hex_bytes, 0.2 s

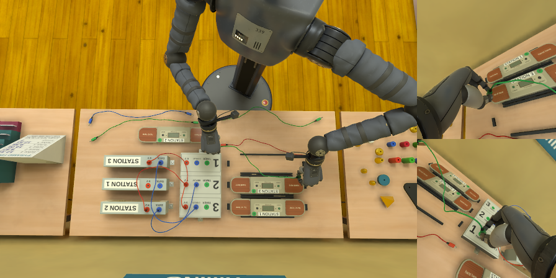R 34 1074 131, 8 100 -3, 9 -4 -100, 0, tips 16 36 124, 16 57 126, 7 45 63, -10 43 56, -22 42 51. L 385 1083 7, -4 100 -1, -16 0 99, 0, tips 15 -36 124, 16 -57 125, 7 -45 63, -10 -43 55, -22 -41 51. Base. Camera 1261, 0 99 15, 100 0 0

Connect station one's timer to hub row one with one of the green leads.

7658AB7DE7FCA2885FFEB80180F7EE800800800800800800800800800800800800A2C65A80B7FCA277FFFFF80D7B27D98148437D9800800800800800800800800800800800800
